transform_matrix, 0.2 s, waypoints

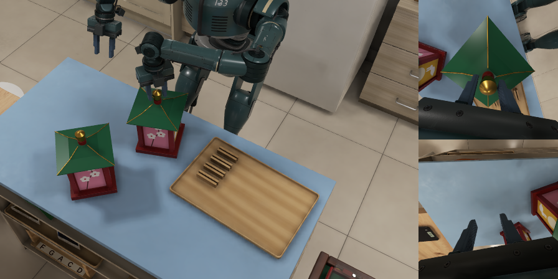R 386 -261 207, 33 9 -94, -25 97 0, 46. L 467 40 238, -1 1 -100, -82 57 1, 39. Base. Camera 1278 724 1355, -53 -31 -79, -54 84 3
right matrix: -0.910 -0.245 0.334 0.386 -0.230 0.970 0.086 -0.261 -0.344 0.001 -0.939 0.207; gripper: 0.046
left matrix: -0.575 -0.818 -0.006 0.467 -0.818 0.574 0.009 0.040 -0.004 0.010 -1.000 0.238; gripper: 0.039
base: 0.000 0.000 0.000

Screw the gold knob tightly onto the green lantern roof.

right matrix: -0.910 -0.245 0.334 0.386 -0.230 0.969 0.086 -0.261 -0.345 0.001 -0.939 0.207
left matrix: -0.119 -0.993 -0.007 0.468 -0.993 0.119 0.007 0.040 -0.006 0.007 -1.000 0.238
